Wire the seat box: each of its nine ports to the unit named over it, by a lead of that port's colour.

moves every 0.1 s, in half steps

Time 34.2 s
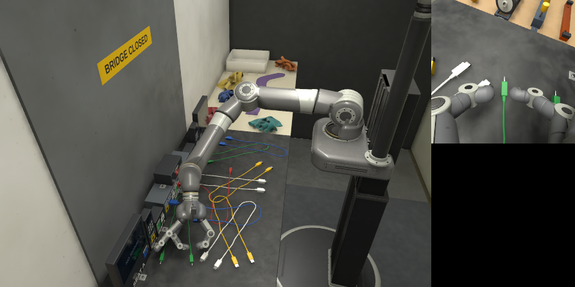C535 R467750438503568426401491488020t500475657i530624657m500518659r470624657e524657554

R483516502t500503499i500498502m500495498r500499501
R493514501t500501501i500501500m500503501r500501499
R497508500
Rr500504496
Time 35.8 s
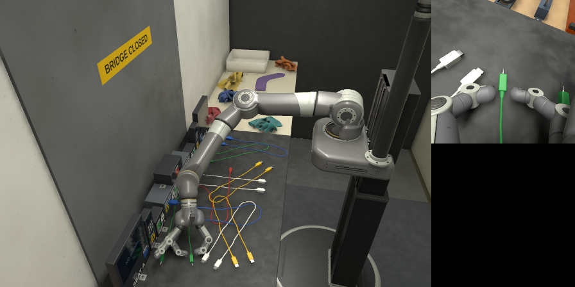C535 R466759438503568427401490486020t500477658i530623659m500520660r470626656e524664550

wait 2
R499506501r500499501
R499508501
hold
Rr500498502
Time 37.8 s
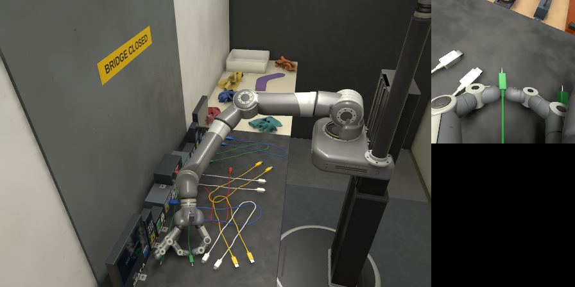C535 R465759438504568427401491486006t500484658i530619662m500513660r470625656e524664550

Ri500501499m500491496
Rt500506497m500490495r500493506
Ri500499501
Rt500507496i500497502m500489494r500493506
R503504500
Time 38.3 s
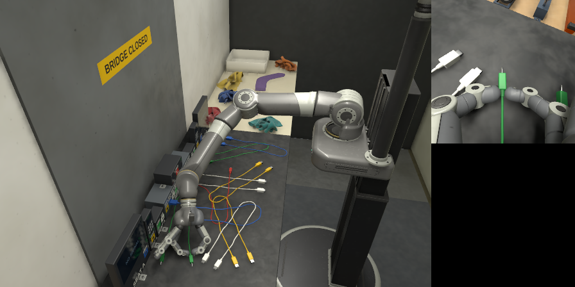C535 R465758438503568427401490487006t500484658i530618663m500513660r470624658e524664550

Rt500508495m500488493r500493506
Ri500496503m500487493
Rt500509495i500495503m500486492
R503502500e500510500
R504490502t500510494i500497502m500485491
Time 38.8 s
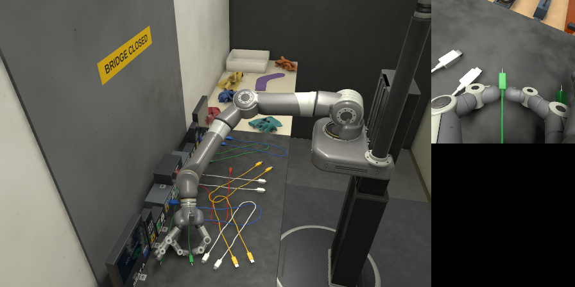C535 R465758438503568427401490487006t500484658i530612667m500513660r470623658e524664551

R506476503500504494500
R507458510504514496500t500511493i500498502m500483490r500492506
R511446517507522499500i500497502r500493505
R516440529509528497500t500512493i500497502m500482489r500493505
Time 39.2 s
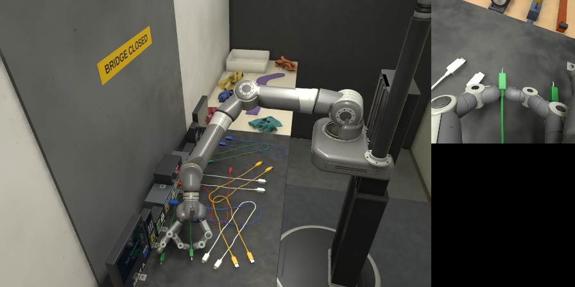C535 R467750440497570429400492496006t500484658i530610668m500513660r470614665e525653554

R519442537510534496500m500481489r500493504e524384516
R521446546511536497500t500513492i500498501m500481488r500495503e531376504
R524452552511536495500m500480488r500496502
R524454557510538493500
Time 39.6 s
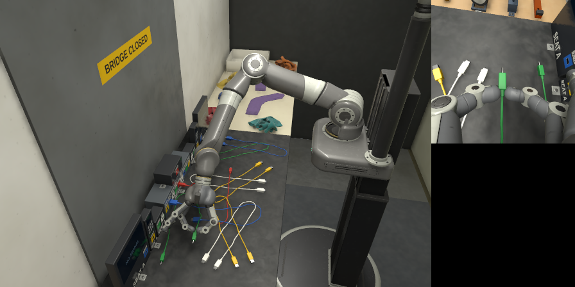C535 R471738450481576438403494523005t500484659i530607670m500512660r470608669e532625556

R524458566509540495500t500514491i500498501m500479486r500498502
R525462573509544495500
R526464580509548495500t500515490i500498501m500477485r500498502
R526466591506552494500
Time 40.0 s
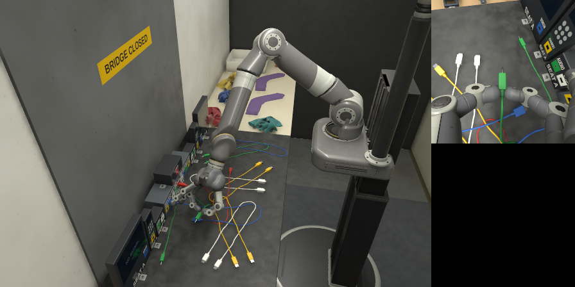C535 R476730467464580452416495554005t500484659i530605671m500512660r470606671e545599547

R526472600504558496500t500516490i500498501m500476484r500499500
R521482604501560499500
R517492599499560501500t500517489i500498501m500475483
R510504598497562506500i500498501m500474482r500497501
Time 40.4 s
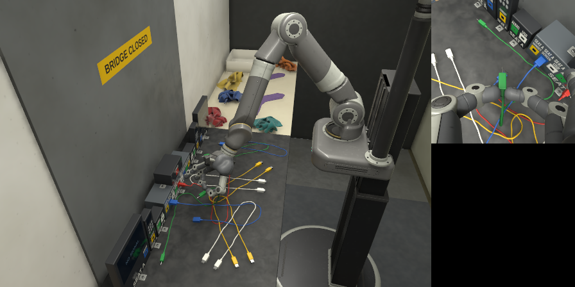C535 R480725490448581472449497586005t500484659i530604672m500513660r470605671e558584538

R499516592497562508500
R486530582498560513500t500518488i500497502m500473481r500496502
R473546570500560514500
R456564553501558516500t500518487i500497502m500472480r500498501
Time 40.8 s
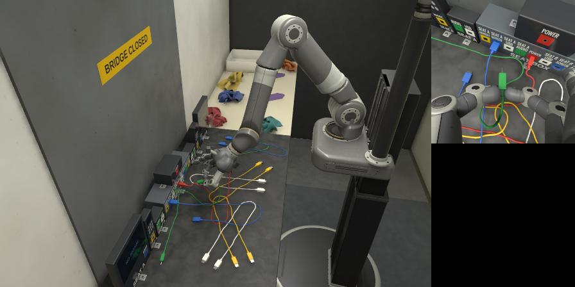C535 R477730510434575498494498600005t500484659i530601673m500513660r470601673e555587530

R444574531502552517500
R443574510504538513500t500519486i500498501m500471478r500498501
R449562496504524507500
R463544491t500520485i500498501m500470477r500497502
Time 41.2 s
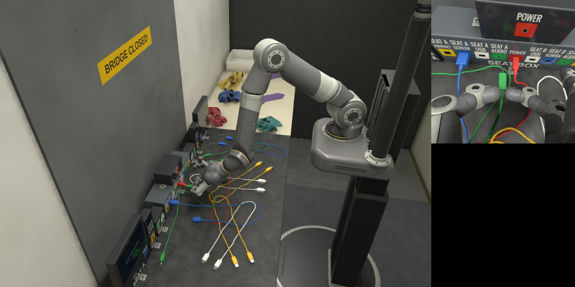C535 R465745515430568519524497597005t500484659i530599674m500513660r470599674e540604519

R476530489501502501500
R489516494i500497501m500469476r500497501
R497506497t500517488i500495502m500473481r500495502
Rt500514490i500493503m500478485r500493503
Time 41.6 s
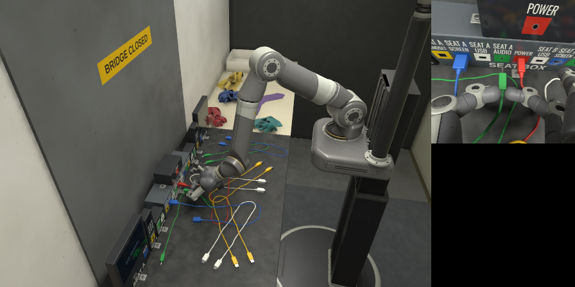C535 R462748514429568520525497597005t500484659i530596676m500513660r470595676e537608518

Rt500511493i500493503m500483490r500493503
Rt500510493i500497501m500484490r500497501
Ri500513494r500512494
Ri500520490r500520490
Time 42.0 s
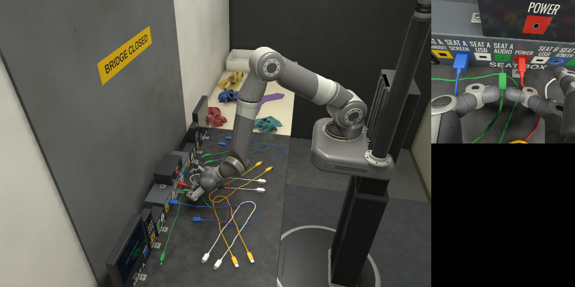C535 R462749513429568520525497597005t500484659i530593677m500513660r470592677e537608518

Ri500520489r500520489
Ri500519487r500519488
Ri500518486r500517488
Rr500513490
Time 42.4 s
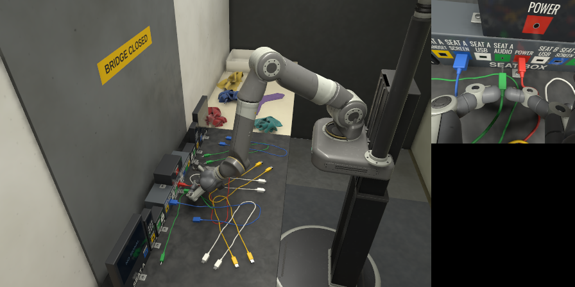C535 R462749513429568520525497597005t500484659i530618662m500512660r470618663e537608518

Ri500508493r500509493
hold
hold
hold
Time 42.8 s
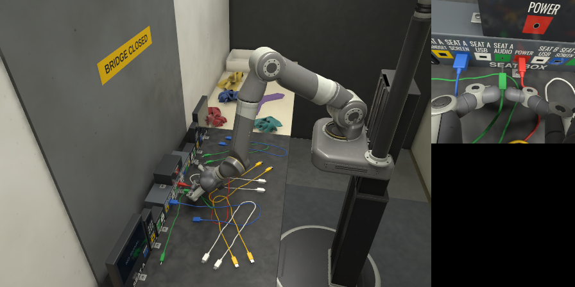C535 R462749513429568520525497597005t500484659i530626655m500512660r470626656e537608518

R489500503497502500500
R477502502496504501500
R476502504
R482500504
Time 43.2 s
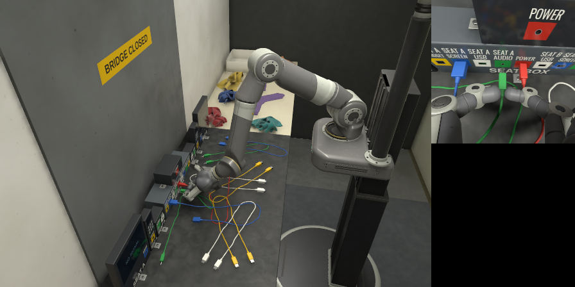C535 R458749514429568520526499596005t500484659i530626655m500512660r470626656e536609518

R487498504
R490500504
hold
R496500501
hold
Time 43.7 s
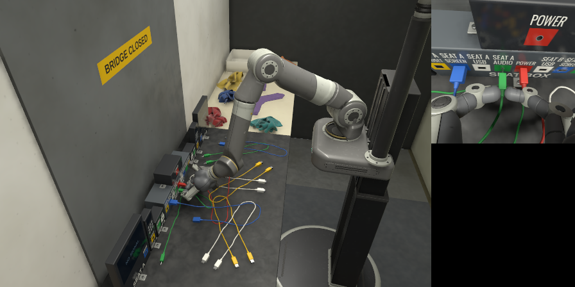C535 R456749514429568520526499596005t500484659i530626655m500513660r470626656e536610519

hold
R493498501
R487498504
R480498505
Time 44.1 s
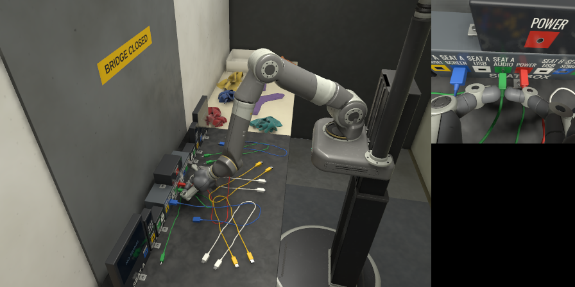C535 R455749515429568520526499596005t500484659i530626655m500512660r470626656e536610519

R474500508
R476500509
R476500509
R481502507
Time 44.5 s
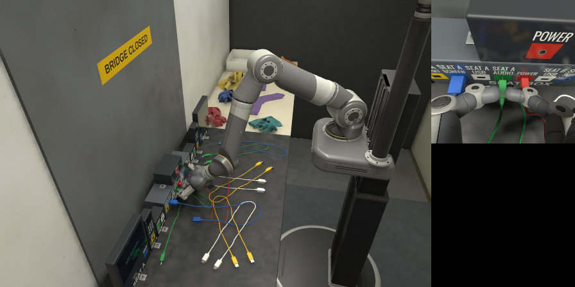C535 R451748515429568520526499597006t500484658i530626655m500513660r470626656e535611519

R487502504
hold
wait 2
R499502501t500508495m500488493
R501502501t500503499m500496498
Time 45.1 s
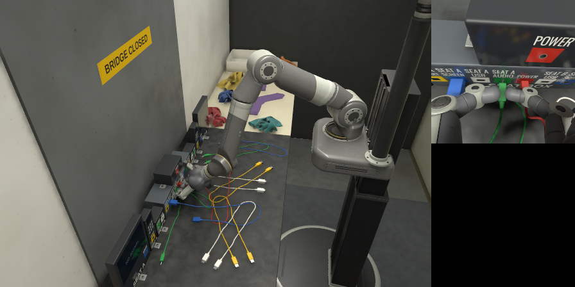C535 R450748516429568520526498596006t500484658i530626655m500513660r470626656e535611519

Rt500499500m500501500
R503502500t500498500m500502500
R508504500501500499500t500496500m500504500
R514506498504498499500t500495500m500505500
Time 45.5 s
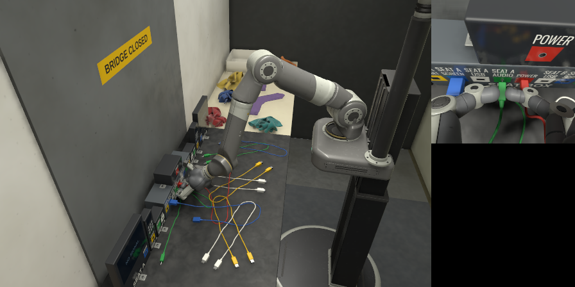C535 R451749516430568521526498597008t500482658i530626655m500513659r470626656e535611519

R514506498506498497500t500493500i500500501m500509501r500499501
R510506499t500495500i500499501m500509501
R504504499501500499500t500497500m500508501
Rm500506501
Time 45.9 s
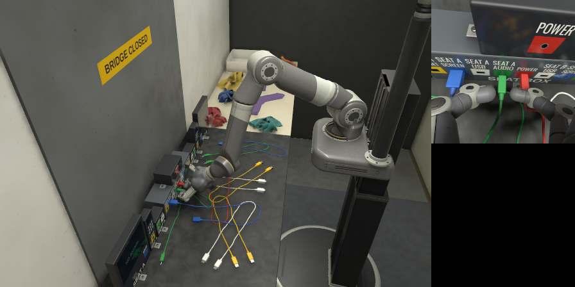C535 R453750515430568522525495597022t500476658i530625656m500521660r470625656e535611517

hold
R499500501t500501500
Rt500501500
R501504501m500502501
R506508500m500501501
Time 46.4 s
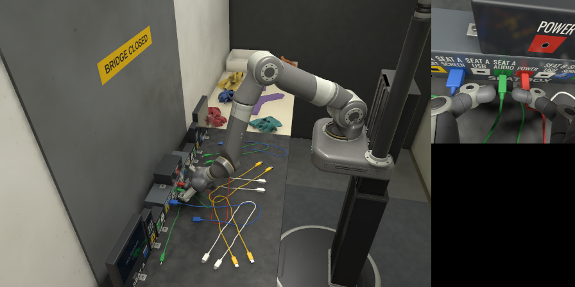C535 R453750515430568522525494597023t500477658i530625656m500523660r470625657e535611517

R506506500
hold
R501504501500500500500m500500502
hold
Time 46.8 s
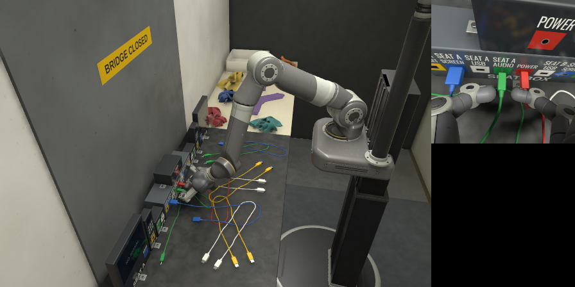C535 R454750515430568523525494597022t500477658i530625656m500522660r470625657e535611516

Rt500504500m500498501
R500504500m500495500
Rt500504500m500495500
Rt500504500m500495500
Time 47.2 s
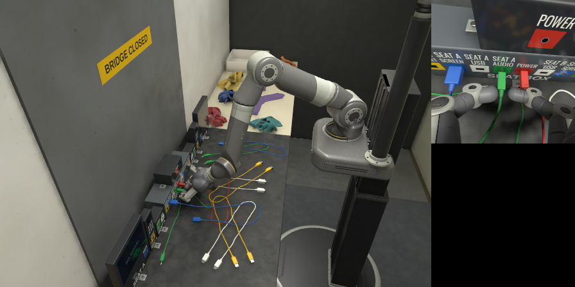C535 R454751515430568523525494597014t500481658i530625656m500517660r470625657e535612516

Rm500496500
Rt500503500m500495500
Rt500498500
Rm500496501
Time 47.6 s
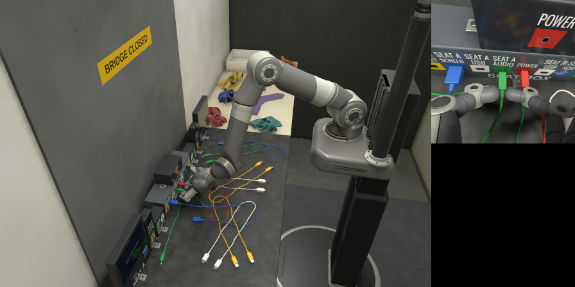C535 R454751515430568522525494597008t500483658i530625656m500513660r470625657e535612516

Rt500503498i500499501m500496498r500499501
Ri500497503m500496498r500496503
Ri500496504r500496504
Rt500504499i500495504m500496498r500495504
